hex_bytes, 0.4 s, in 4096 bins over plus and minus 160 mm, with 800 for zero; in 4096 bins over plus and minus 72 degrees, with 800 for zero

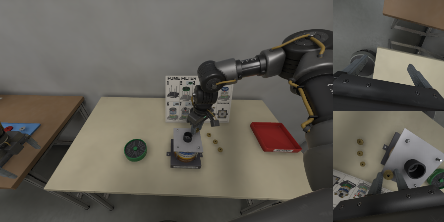R 144 506 397, 0 100 0, -78 0 -62, 33. L -563 508 244, 0 100 0, 5 0 100, 110. Base. Camera 1521, 0 69 72, 100 0 0

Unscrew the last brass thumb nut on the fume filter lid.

7FF7F98037FE802DAFB2C800800800800800800000800800800
